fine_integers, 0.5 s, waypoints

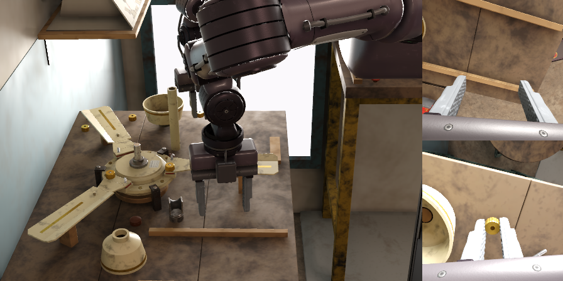R 433 -394 32, -1 0 -100, -95 -31 1, 18. L 346 168 142, 0 0 -100, -98 -18 0, 67. Base. Camera 290 1168 861, 6 -86 -50, -100 -6 -3
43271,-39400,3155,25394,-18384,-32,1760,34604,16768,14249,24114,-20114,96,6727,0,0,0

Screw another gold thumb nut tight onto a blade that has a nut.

41077,-30048,9738,29404,-10953,25,769,34584,16789,14256,24116,-20116,110,6727,-20,0,-2
